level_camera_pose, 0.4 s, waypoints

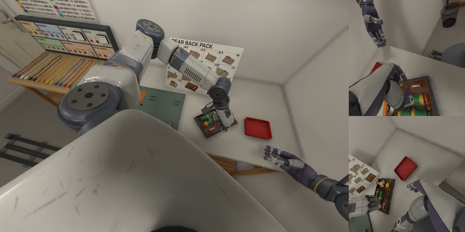R 381 484 101, -74 41 53, 66 60 45, 96, tips 15 -12 123, 21 106 124, 4 106 125, -13 107 122, -28 104 102. L 216 550 258, -13 98 14, -71 -19 67, 11, tips 17 -29 106, 18 -65 108, 6 -44 74, -10 -40 65, -22 -39 58. Base. Head 47 60. Camera 631, 0 87 49, 100 0 0
R595621275426541553566560545096t500500500i500500500m500500500r500500500l500500500 L554638315487598514429481567011t500500500i500500500m500500500r500500500l500500500 B500500500 E500500

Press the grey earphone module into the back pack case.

L554637315487598514429481567010i500501500r500500501l500500501
